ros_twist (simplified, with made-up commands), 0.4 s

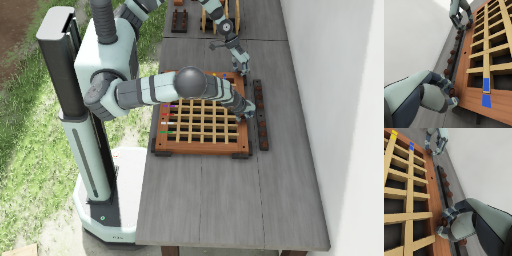R 533 -25 46, 0 1 -100, 76 65 0, 18, tips 13 23 105, 20 54 106, 5 53 105, -9 35 49. L 531 245 47, 5 -5 -100, -76 64 -7, 16, tips 12 -26 104, 20 -56 105, 5 -53 104, -8 -36 47. Base. Camera 369 -1045 1160, -2 65 -76, 100 4 1

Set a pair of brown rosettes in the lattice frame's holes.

right_twist: {linear: {x: 0.000, y: -0.001, z: -0.004}, angular: {x: 0.00, y: 0.00, z: 0.00}}
right_gripper: {position: 0.016}
right_thumb: {thumb_x: -0.002, thumb_y: -0.014, thumb_z: 0.003}
right_index: {index_x: 0.004, index_y: 0.010, index_z: 0.003}
right_middle: {middle_x: 0.000, middle_y: 0.004, middle_z: -0.002}
right_ring: {ring_x: 0.000, ring_y: 0.000, ring_z: 0.000}
left_twist: {linear: {x: 0.003, y: 0.002, z: -0.008}, angular: {x: 0.00, y: 0.00, z: 0.00}}
left_gripper: {position: 0.003}
left_thumb: {thumb_x: -0.005, thumb_y: 0.039, thumb_z: 0.011}
left_index: {index_x: 0.003, index_y: -0.021, index_z: 0.008}
left_middle: {middle_x: 0.000, middle_y: -0.007, middle_z: 0.004}
left_ring: {ring_x: 0.000, ring_y: 0.000, ring_z: 0.000}
cmd_vel: {linear: {x: 0.000, y: 0.000}, angular: {z: 0.000}}
